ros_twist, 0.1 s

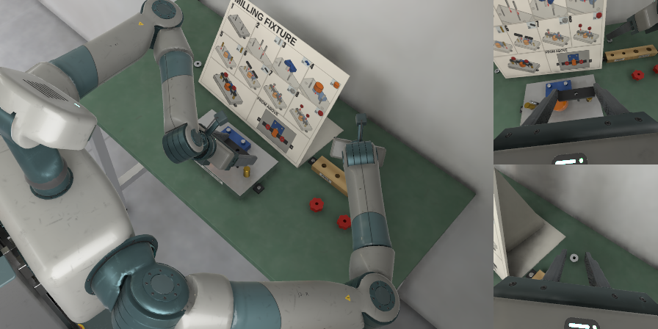R 787 -83 896, 53 40 -75, 60 -80 0, 45. L 502 75 960, 65 8 -75, 12 -99 0, 90. Camera 3 -549 2124, 35 41 -84, 78 -63 2

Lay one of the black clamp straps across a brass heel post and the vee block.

right_twist: {linear: {x: 0.000, y: 0.000, z: 0.000}, angular: {x: 0.00, y: 0.00, z: 0.00}}
right_gripper: {position: 0.045}
left_twist: {linear: {x: -0.001, y: -0.003, z: -0.046}, angular: {x: 0.00, y: 0.00, z: 0.00}}
left_gripper: {position: 0.080}
